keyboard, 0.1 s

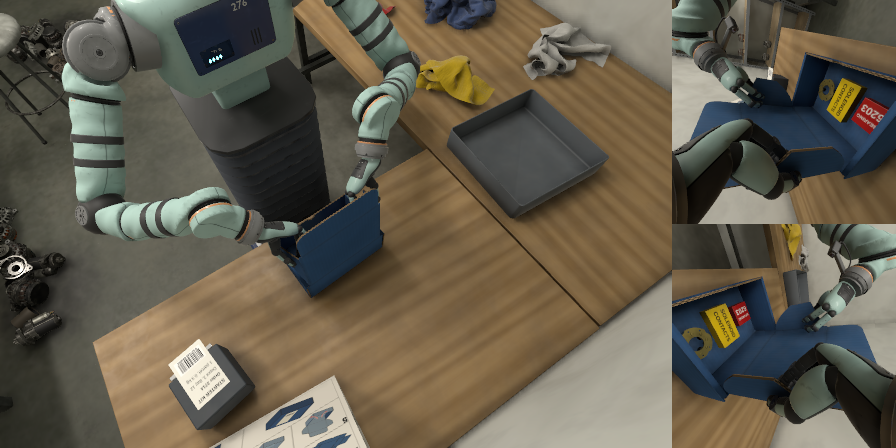R -119 701 278, 29 82 -49, 87 -1 50, 4, tips 12 27 103, 16 37 102, 4 51 103. L 31 702 388, 38 82 -43, 74 1 67, 5, tips 13 -27 103, 17 -37 102, 4 -52 103. Base. Camera 1710, -6 89 45, 100 6 0

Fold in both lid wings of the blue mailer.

R> d1 f1 w1 e1 x4 middle 0 -1 0 L> s1 q1 l1 x5 index -1 2 -1 middle 0 1 0
